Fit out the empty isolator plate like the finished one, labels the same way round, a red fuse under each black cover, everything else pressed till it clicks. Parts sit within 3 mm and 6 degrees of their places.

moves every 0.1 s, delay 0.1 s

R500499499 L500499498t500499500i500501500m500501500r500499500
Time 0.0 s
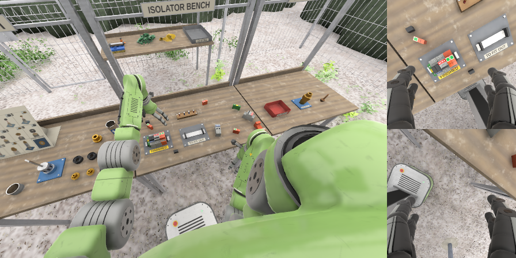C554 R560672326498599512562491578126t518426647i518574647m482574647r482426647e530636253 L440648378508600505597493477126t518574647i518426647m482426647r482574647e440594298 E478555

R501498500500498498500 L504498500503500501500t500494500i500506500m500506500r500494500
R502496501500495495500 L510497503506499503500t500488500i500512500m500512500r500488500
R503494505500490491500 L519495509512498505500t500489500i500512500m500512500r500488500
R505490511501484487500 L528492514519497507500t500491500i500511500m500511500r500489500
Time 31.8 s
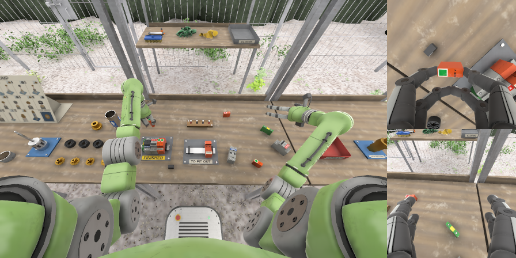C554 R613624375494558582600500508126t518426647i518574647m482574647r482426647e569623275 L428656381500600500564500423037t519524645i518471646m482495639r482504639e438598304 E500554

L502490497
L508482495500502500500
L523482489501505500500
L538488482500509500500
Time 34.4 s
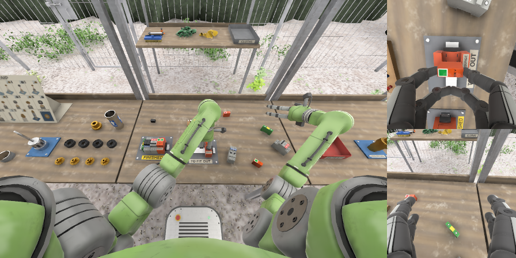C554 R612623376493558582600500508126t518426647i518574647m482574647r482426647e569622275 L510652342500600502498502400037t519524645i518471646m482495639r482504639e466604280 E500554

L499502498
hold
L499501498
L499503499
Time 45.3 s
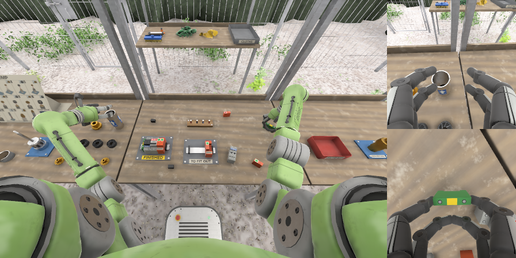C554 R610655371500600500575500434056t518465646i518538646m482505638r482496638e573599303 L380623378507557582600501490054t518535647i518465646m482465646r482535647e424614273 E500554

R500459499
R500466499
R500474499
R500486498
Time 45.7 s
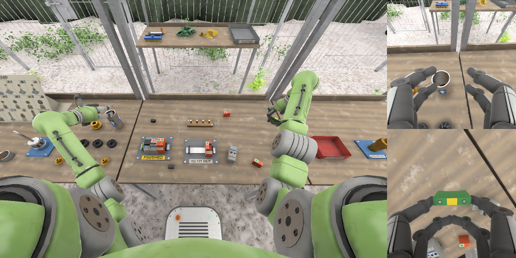C554 R610642371500600500576500434056t518465646i518538646m482505638r482496638e574592303 L380623378507557582600501490054t518535647i518465646m482465646r482535647e424614273 E500554

R500494499
hold
hold
B499503497
B495513488
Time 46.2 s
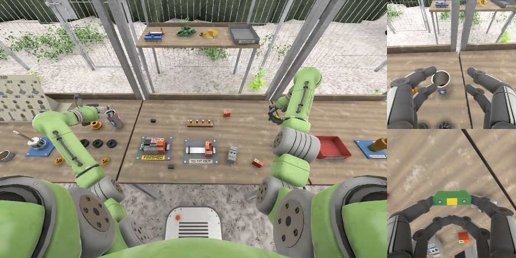C554 R610639371500600500576500434056t518465646i518538646m482505638r482496638e574590304 L380623378507557582600501490054t518535647i518465646m482465646r482535647e424614273 E500554

B491528476
B486543464
B484553456
B482558451
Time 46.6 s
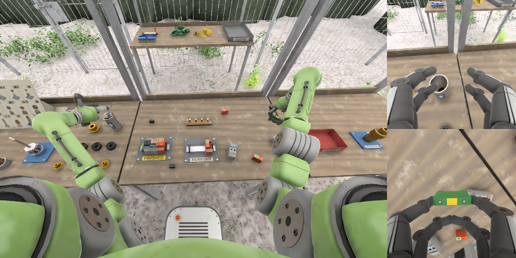C554 R608640371499600500576501434056t518465646i518538646m482505638r482496638e571590302 L379622377507558581600502490054t518535647i518465646m482465646r482535647e421614272 E500554

B482557451
B483553455
B486544462
B490531472
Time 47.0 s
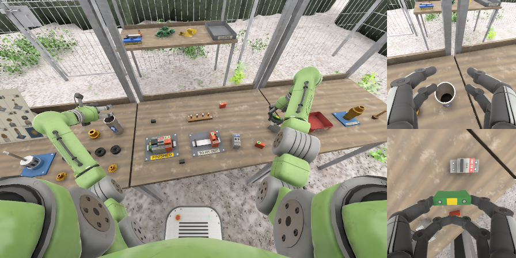C554 R610639372500600500575500434056t518465646i518538646m482505638r482496638e575590303 L381623378508557582600501490054t518535647i518465646m482465646r482535647e424614275 E500554

B495516485
hold
hold
hold
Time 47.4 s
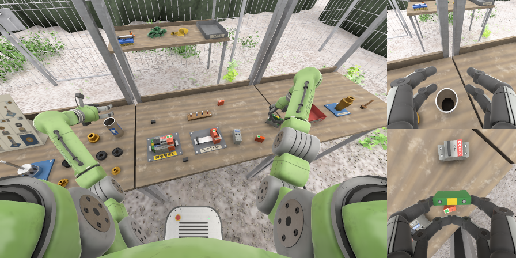C554 R611639372500600500576500434056t518465646i518538646m482505638r482496638e576590304 L381623378507557581600501490054t518535647i518465646m482465646r482535647e426614274 E500554

hold
hold
hold
hold
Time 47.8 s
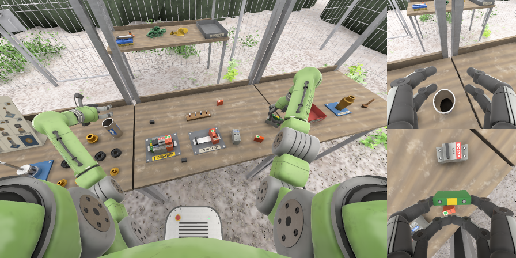C554 R609640371500600500576500434056t518465646i518538646m482505638r482496638e573590304 L380623378507558581600501490054t518535647i518465646m482465646r482535647e424614273 E500554

hold
hold
R492500498500494500500 L501499499
R481500496500486500500
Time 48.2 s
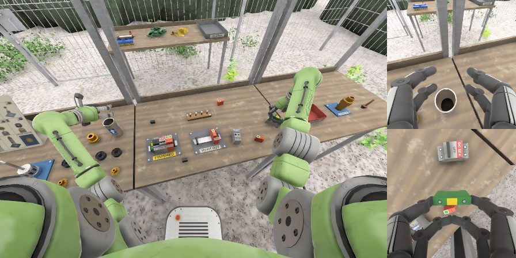C554 R610639371500600500576500435056t518465646i518538646m482505638r482496638e573590303 L380623378507557581600501490054t518535647i518465646m482465646r482535647e424614273 E500554

R468500494500478500500
R460500493500471500500
R453501493500466500500
R449501493500463500500e476515489 Le500499501
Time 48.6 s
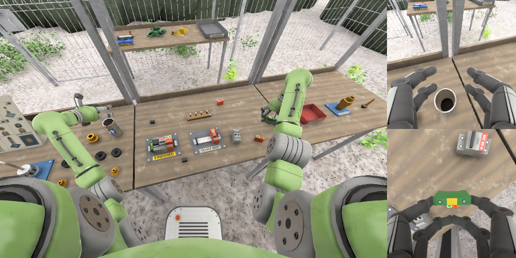C554 R598640370500600500591500459056t518465646i518538646m482505638r482496638e567594300 L380623378507557582600501490054t518535647i518465646m482465646r482535647e424614273 E500554

R448502492500462500500
R448502492499462501500
R448502492499462501500e478503491
R448502492499462501500e479499489 Le500499500
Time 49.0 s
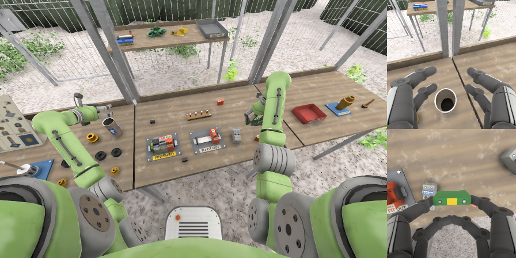C554 R577640367501600501599499511056t518465646i518538646m482505638r482496638e557599295 L380623378507557582600501490054t518535647i518465646m482465646r482535647e424613273 E500554

R448502492500462501500e479502491
R448502493500462501500e481505492
R448502493500462500500
R449501493500462500500
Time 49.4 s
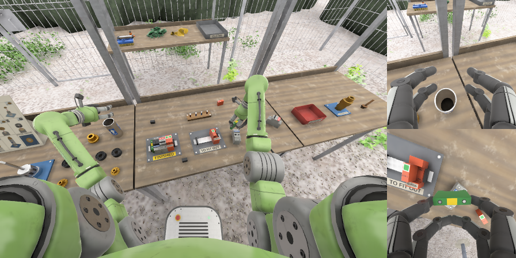C554 R556642365500600500579500561056t518465646i518538646m482505638r482496638e549601291 L380623378507558581600501490054t518535647i518465646m482465646r482535647e425614273 E500554

R449502492499462501500
R449502492499462501500
R449502492500462501500e483500498
R450502492500463501500e483500499
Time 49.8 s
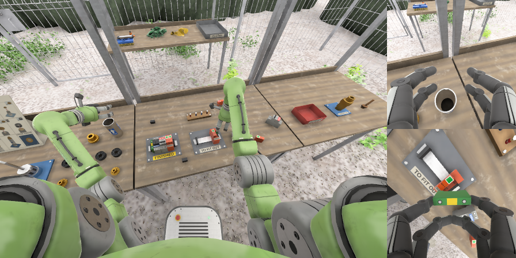C554 R534643362500600500535500594056t518465646i518538646m482505638r482496638e541603289 L380623378507557581600501490054t518535647i518465646m482465646r482535647e425614273 E500554

R454507492500466501500e484501500
R460515493500470501500e486505499
R473525496500480501500
R487534497500489500500
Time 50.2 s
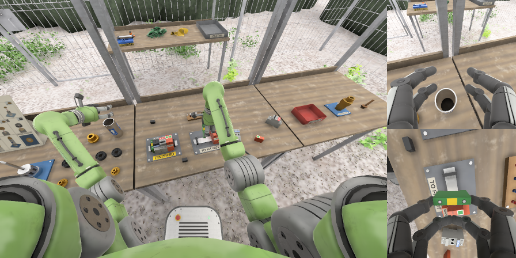C554 R513647360500600500482500598056t518465646i518538646m482505638r482496638e533605288 L380623378507557582600501490054t518535647i518465646m482465646r482535647e425614273 E500554

R496534498
R500528499
R502516499501500501500
hold
